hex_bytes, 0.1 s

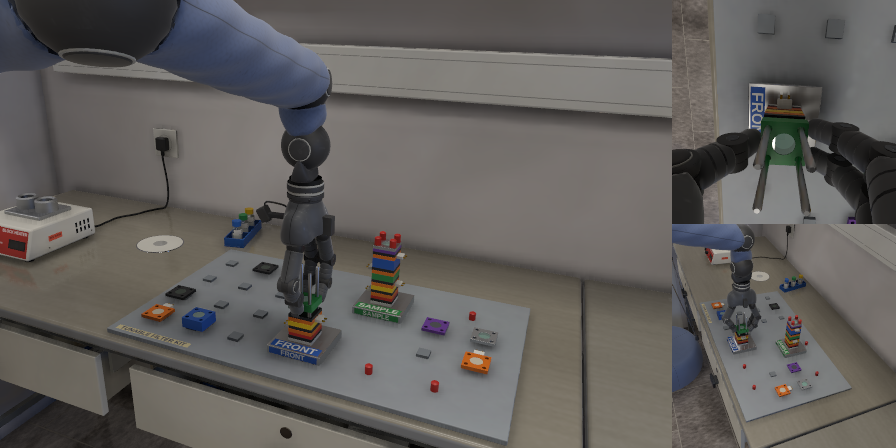R -42 444 848, 0 100 0, 38 0 92, 40, tips 0 -32 176, 15 30 178, -15 30 178. Base. Camera 552, 1 34 94, 100 -2 0

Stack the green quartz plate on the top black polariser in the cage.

7FD80081F800800800D68800800800800800800800800800800800800
